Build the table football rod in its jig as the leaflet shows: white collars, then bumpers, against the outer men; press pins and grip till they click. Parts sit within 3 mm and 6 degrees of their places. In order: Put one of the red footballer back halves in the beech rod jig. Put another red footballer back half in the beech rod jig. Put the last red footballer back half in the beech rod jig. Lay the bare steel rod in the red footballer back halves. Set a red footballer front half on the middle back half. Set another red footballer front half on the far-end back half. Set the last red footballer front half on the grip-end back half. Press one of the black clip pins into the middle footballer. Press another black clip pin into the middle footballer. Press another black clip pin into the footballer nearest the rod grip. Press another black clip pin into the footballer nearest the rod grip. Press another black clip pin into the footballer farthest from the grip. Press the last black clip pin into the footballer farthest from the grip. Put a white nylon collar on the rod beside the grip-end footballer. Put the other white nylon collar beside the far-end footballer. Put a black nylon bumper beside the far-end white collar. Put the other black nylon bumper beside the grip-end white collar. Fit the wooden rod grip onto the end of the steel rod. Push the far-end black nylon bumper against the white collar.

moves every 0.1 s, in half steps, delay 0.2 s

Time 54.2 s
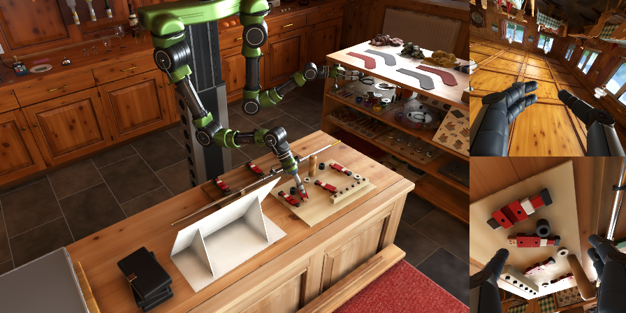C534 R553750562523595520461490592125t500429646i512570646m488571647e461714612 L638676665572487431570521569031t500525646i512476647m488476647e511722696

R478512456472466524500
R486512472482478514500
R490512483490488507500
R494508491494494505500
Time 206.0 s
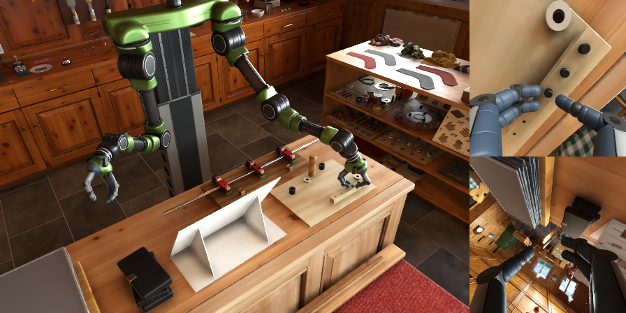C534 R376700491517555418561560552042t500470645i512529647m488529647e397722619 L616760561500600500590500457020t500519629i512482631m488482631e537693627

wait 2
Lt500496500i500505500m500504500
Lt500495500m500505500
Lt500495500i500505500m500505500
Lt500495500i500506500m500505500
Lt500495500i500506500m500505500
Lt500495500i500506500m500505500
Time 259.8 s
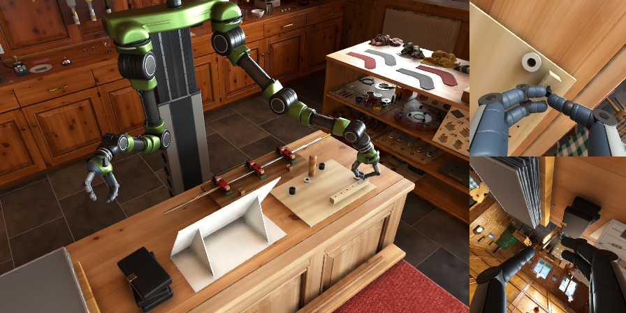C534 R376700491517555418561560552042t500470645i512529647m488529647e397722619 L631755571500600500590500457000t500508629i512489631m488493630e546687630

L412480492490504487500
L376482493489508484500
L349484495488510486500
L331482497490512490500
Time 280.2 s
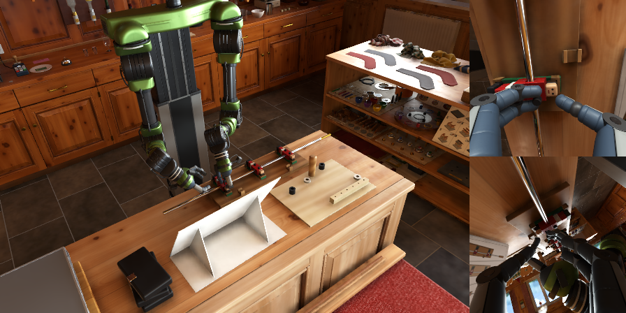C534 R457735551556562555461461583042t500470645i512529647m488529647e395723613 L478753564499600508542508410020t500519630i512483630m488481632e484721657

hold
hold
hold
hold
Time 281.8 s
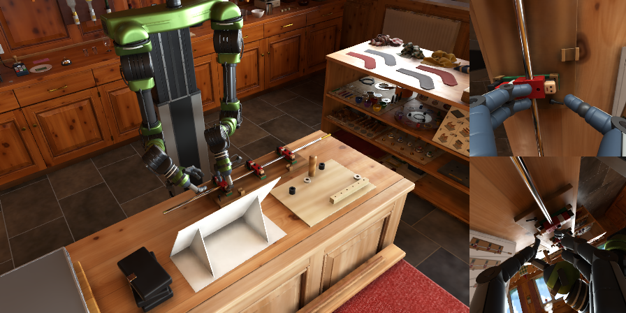C534 R453733548561565545469467589042t500470645i512529647m488529647e394723615 L478751562499600509541508409052t500535635i512466636m488466636e484721656

R372446418448570509500 L479504427504516505500i500489503m500489503
R366442416449570512500 L482512437504514505500
R365442413451566516500 L488516459
R367442411451560519500 L492516477
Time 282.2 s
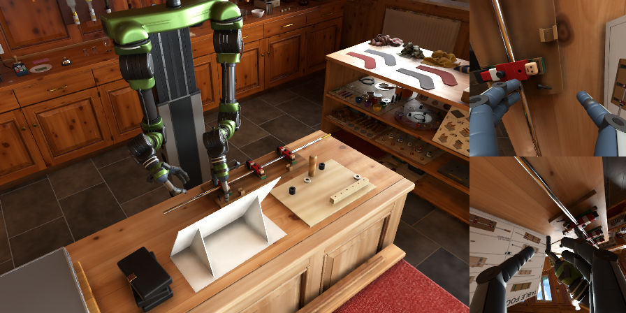C534 R436726535568573504504490599042t500470645i512529647m488529647e394721626 L474750551497599511533512406091t500555646i512447646m488447647e482718645

R365442413452556522500 L496514492
R364442414453554523500 L498510496
R363442416454550525500
R366442416455546527500
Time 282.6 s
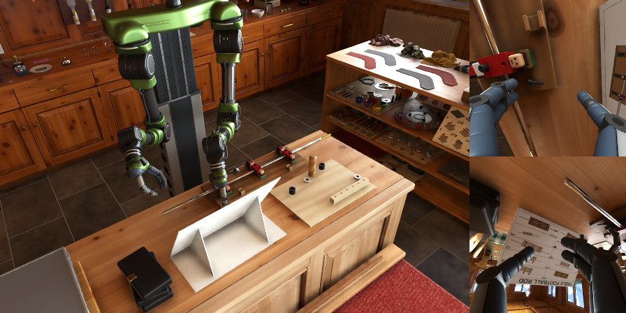C534 R414717519556575463536518592042t500470645i512529647m488529647e397721631 L473753547496599512530513406094t500556646i512445647m488445647e482716640

R369444415457542528500 L500500503
R375446420461538529500
R389452428467532525500
R406458438472526524500
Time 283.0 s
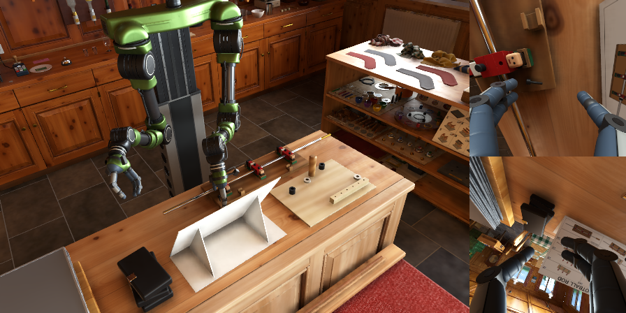C534 R392708504533568435553544573042t500470645i512529647m488529647e399721628 L473753547496599512530512405094t500556646i512445647m488445647e482716640

R426466452479520519500
R445476464484516515500
R465484479
hold
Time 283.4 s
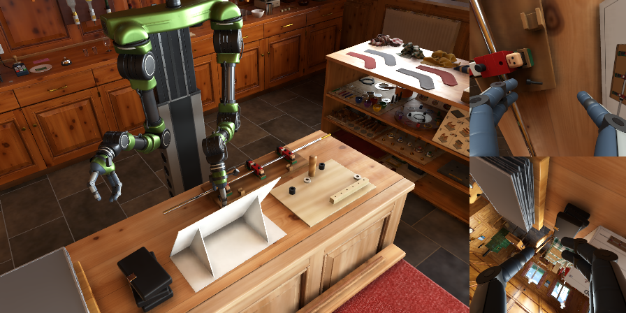C534 R377702494515561422555560558042t500470645i512529647m488529647e398722620 L473753547496599512530512405094t500556646i512445647m488445647e482716640

hold
hold
hold
hold
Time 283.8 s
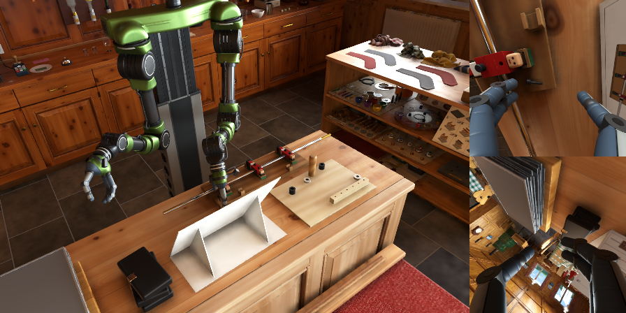C534 R373701492511559420555564554042t500470645i512529647m488529647e397722618 L473753547496599512530512405094t500556646i512445647m488445647e482716640

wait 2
L503508502500502500500
L504518501
L504528501
L503534502
L500532503
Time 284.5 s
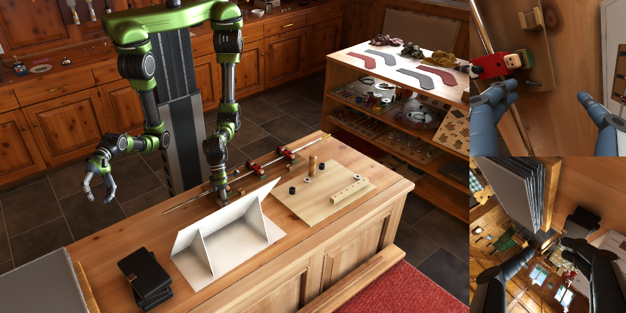C534 R373701492511559420555564554042t500470645i512529647m488529647e397722618 L473755547496599512530513405094t500556646i512445647m488445647e482716640

L500530503
L500520503
L500514503
L502508497
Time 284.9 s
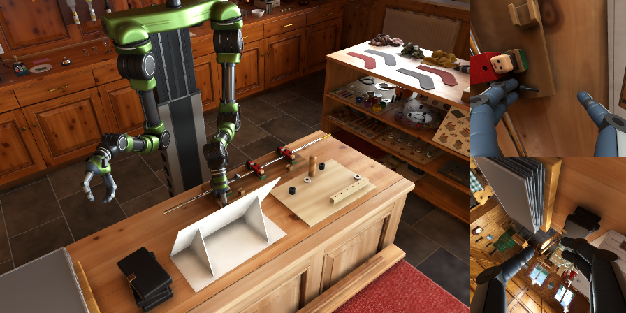C534 R373701492511559420555564554042t500470645i512529647m488529647e397722618 L473760547496599512529513405094t500556646i512445647m488445647e482717641

L505502494
L506500489
L506498489
L507498488
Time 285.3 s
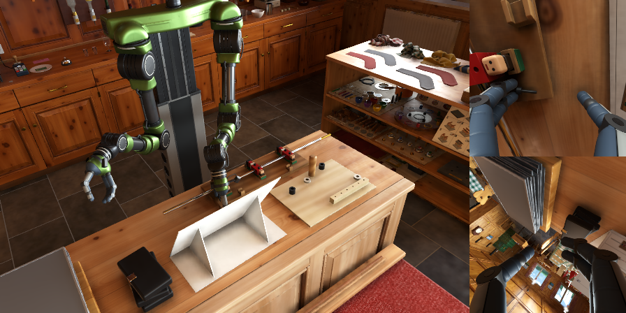C534 R373701492511559420555564554042t500470645i512529647m488529647e397722618 L474762546496599512529513405094t500556646i512445647m488445647e482717641

L507498488
L507498488
L507498488
L505498486
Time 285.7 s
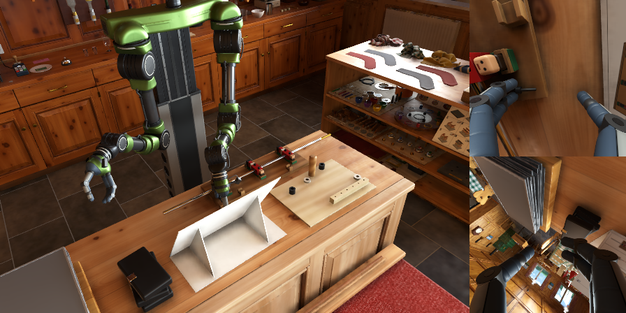C534 R373701492511559420555564554042t500470645i512529647m488529647e397722618 L475762543496599512529513405094t500556646i512445647m488445647e482716639

L505498486
L505498486
L506500489
hold
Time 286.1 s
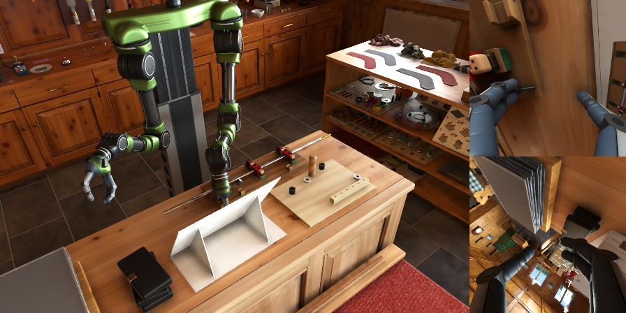C534 R373701492511559420555564554042t500470645i512529647m488529647e397722618 L476762541496599512529513405094t500556646i512445647m488445647e482715636

L503496500
L500486507
L496474512
L495460514
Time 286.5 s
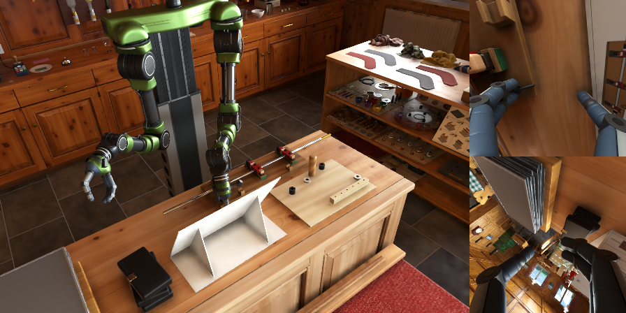C534 R373701492511559420555564554042t500470645i512529647m488529647e397722618 L476762540496599512529513405094t500556646i512445647m488445647e482714635

L497452510
L500458507
L500470503
hold
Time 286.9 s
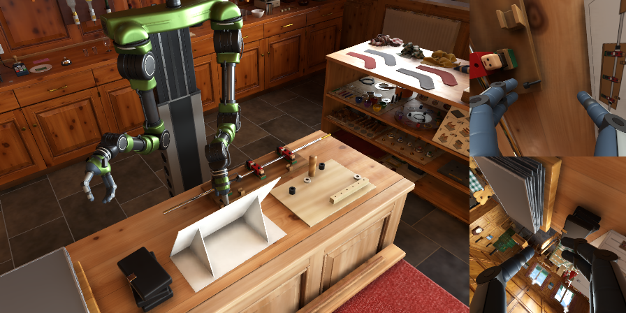C534 R373701492511559420555564554042t500470645i512529647m488529647e397722618 L476756541496599512529512405094t500556646i512445647m488445647e482714636

hold
L500496503
hold
hold
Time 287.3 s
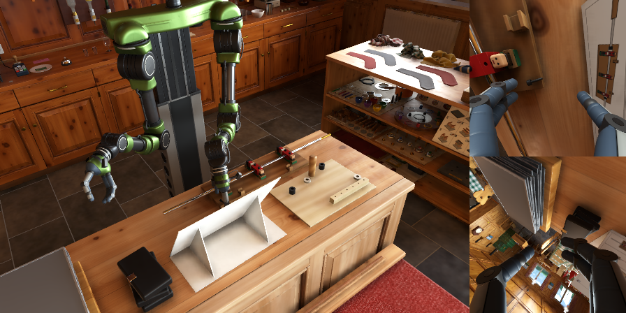C534 R373701492511559420555564554042t500470645i512529647m488529647e397722618 L476753541496599512529513405094t500556646i512445647m488445647e482714635

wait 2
L502490501499494502500
L504482498500486503500t500497500i500504500m500503500
L508476493501470506500t500489499i500511499m500511499
L514474488500454507500i500511498
L516476485499440512500t500489494i500512493m500511494
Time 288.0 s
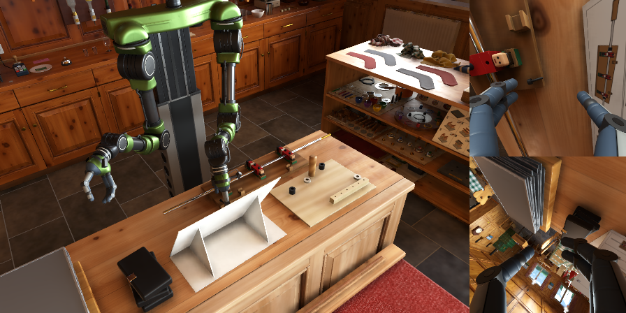C534 R373701492511559420555564554042t500470645i512529647m488529647e397722618 L476752541495599512532513406093t500555646i512446647m488446647e482714635

L517478483497432510500t500487487i500514485m500513487
L517480483496436509500t500487486i500512487m500513486
L515484486495446506500t500489490i500511491m500511490
L510490493496466505500t500490495i500510497m500510495
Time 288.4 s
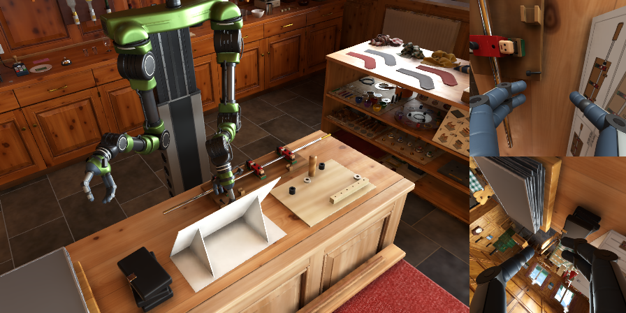C534 R373701492511559420555564554042t500470645i512529647m488529647e397722618 L478748538487599509557515419061t500540640i512463639m488462641e483712631

L505494496498482503500t500491498i500506499m500509498
Lt500494499i500505499m500506499
Lt500495500i500505500m500505500
L500498503t500499500i500501500m500501500
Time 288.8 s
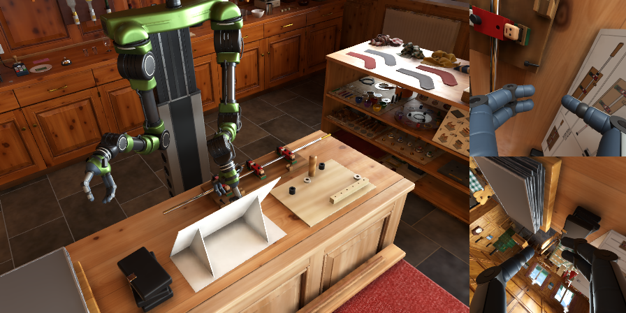C534 R373701492511559420555564554042t500470645i512529647m488529647e397722618 L479746536482598503574516434034t500526630i512475631m488475631e483711629

Lt500498499i500501500m500501500
Lt500498500i500503500m500502500
Lt500498499i500502499 B495500500
Lt500498499 B482500500
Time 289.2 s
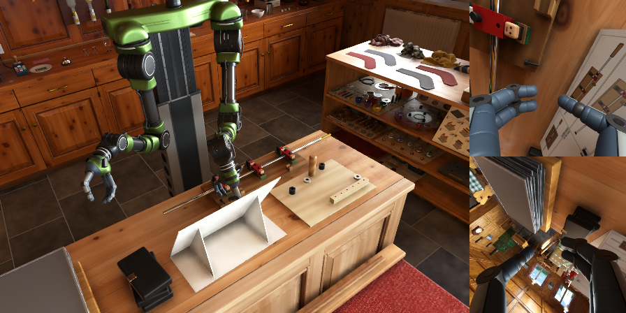C534 R373701492511559420555564554042t500470645i512529647m488529647e397722618 L479746536482598503575516435027t500522629i512478631m488479630e483711629

Lt500500501i500500501m500500501 B466501501
Lt500499500i500501500m500501500 B454501501
Lt500499500 B451501501
Lt500499500i500501500 B455501501
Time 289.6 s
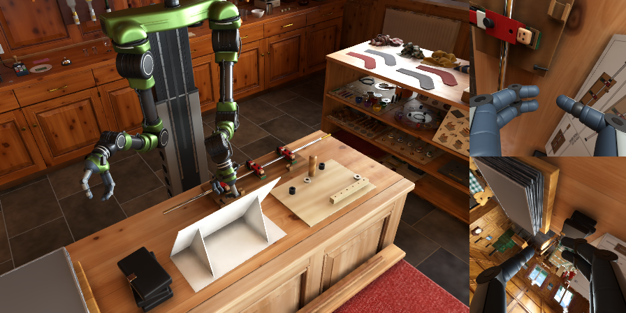C534 R369701499511559420555564554042t500470645i512529647m488529647e393722625 L475747543481598503575516435024t500521629i512480630m488480631e479711635

B467501501
B485501500
hold
hold
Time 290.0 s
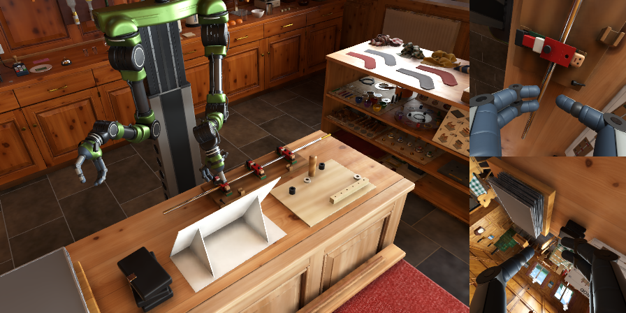C534 R358700517511558419555564554042t500470645i512529647m488529647e383722640 L464745561482598502575515435022t500520629i512481630m488481631e469711651

hold
hold
hold
hold
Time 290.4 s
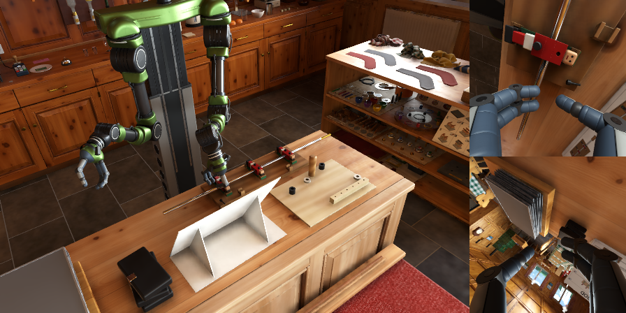C534 R361701512511559420555564554042t500470645i512529647m488529647e383722640 L466747557481598503575516435022t500520629i512481630m488481631e469711651

hold
hold
hold
hold
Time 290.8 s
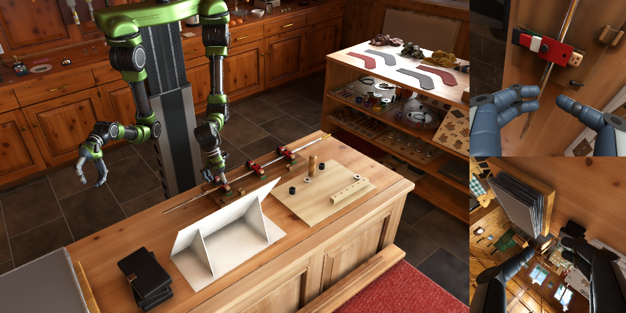C534 R359701515511558420555564554042t500470645i512529647m488529647e383722641 L465746559482598503575516435022t500520629i512481630m488481631e469711652

hold
hold
hold
L504502498502486501500
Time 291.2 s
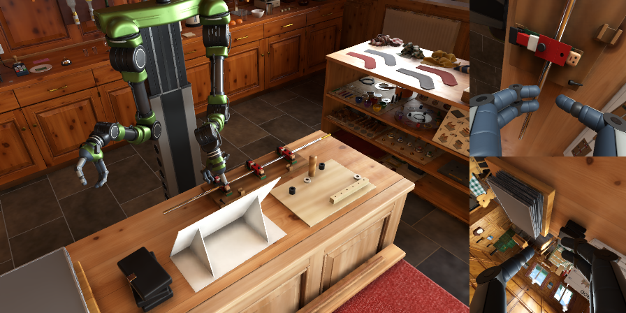C534 R359701514511559420555564554042t500470645i512529647m488529647e383722641 L465746559482598503575516435022t500520629i512481630m488481631e469711652

L509506494504472501500
L513510490507452500500
L516514489510436500500
L518518486508420496500
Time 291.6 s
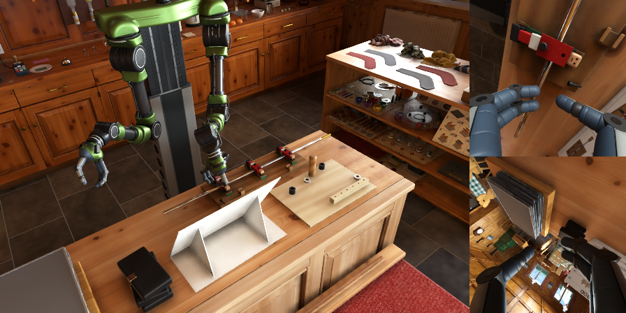C534 R359701514511559420555564554042t500470645i512529647m488529647e383722641 L466747558481598502580517442022t500520629i512481630m488481631e469711651

L519520484507412490500
L519524484507412483500
L518524486508418479500
L517524487507430478500
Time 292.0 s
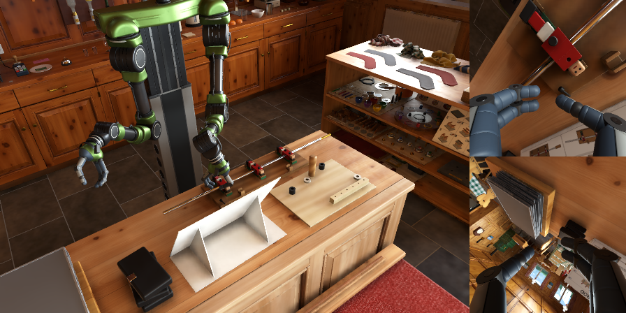C534 R359701514511559420555564554042t500470645i512529647m488529647e383722641 L469750555483599499597517482022t500520629i512481630m488481631e468707645

L514524491505442476500
L511524496503460482500
L506522499502476487500
L503518502
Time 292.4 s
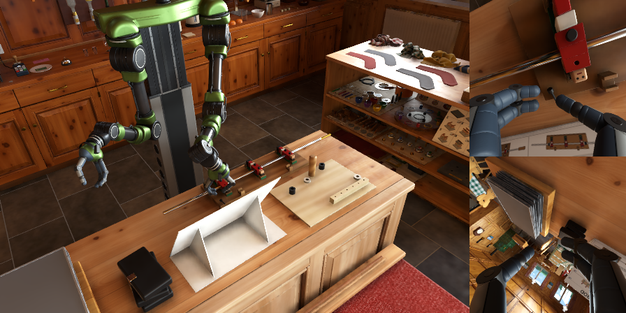C534 R359701514511559420555564554042t500470645i512529647m488529647e383722641 L471755553496600499598505521022t500520629i512481630m488481630e466701637

L500512503
L500508503501498498500
L500504503500498500500
hold
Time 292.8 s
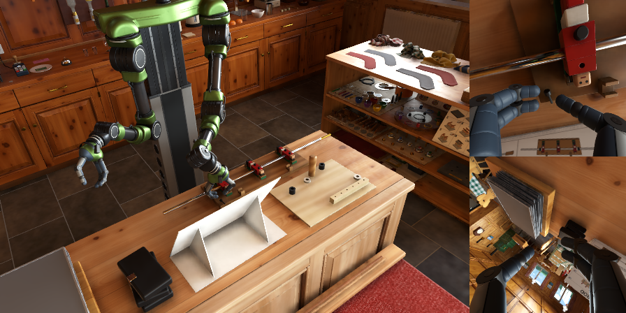C534 R359701514511559420555564554042t500470645i512529647m488529647e383722641 L472758553500600500596500528022t500520629i512481630m488481630e465698634

hold
hold
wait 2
L499508504500502500500
L498518503
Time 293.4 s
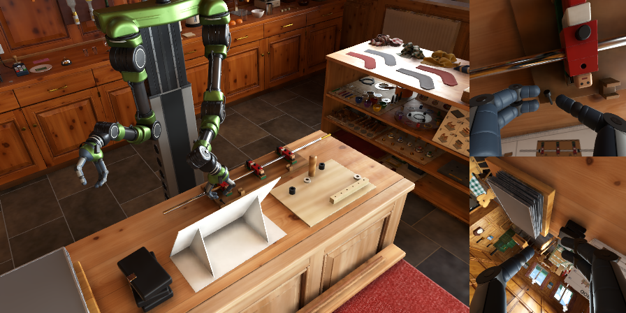C534 R359701514511559420555564554042t500470645i512529647m488529647e383722641 L472758553500600500596500529022t500520629i512481630m488481630e465698634

L498526503
L500526503500502500500
L500522503
L500518503
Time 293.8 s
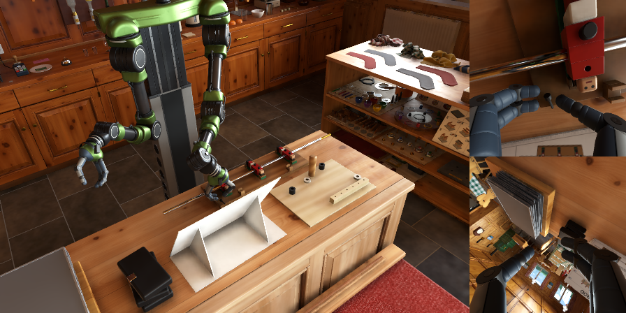C534 R359701514511559420555564554042t500470645i512529647m488529647e383722641 L472761553500600500596500528022t500520629i512481630m488481630e465698634

L500512503
Lt500496500i500504500m500504500
L500502503t500495500i500505500m500505500
Li500505500m500505500
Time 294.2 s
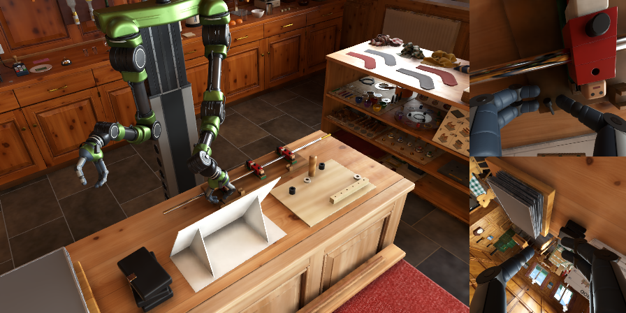C534 R359701514511559420555564554042t500470645i512529647m488529647e383722641 L472764553500600500596500528021t500519629i512481631m488481630e465698633

Lt500495500i500505500m500505500
Lt500495500i500505500m500505500
Li500505500m500505500
Lt500495500i500505500m500505500
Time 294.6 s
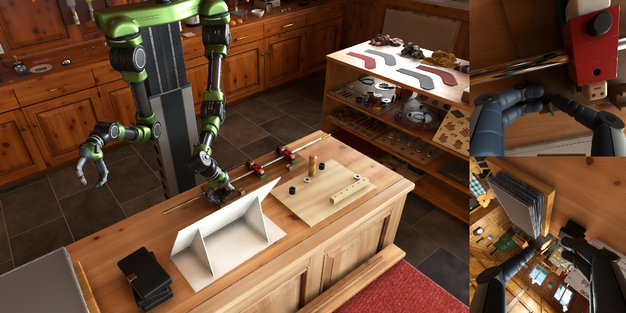C534 R359701514511559420555564554042t500470645i512529647m488529647e383722641 L472764553500600500596500528009t500514629i512487631m488487631e465698633

Lt500501500i500505500m500499500
Li500505500m500499499
Lt500498498i500500499m500503498
Lt500496498i500500498m500505498
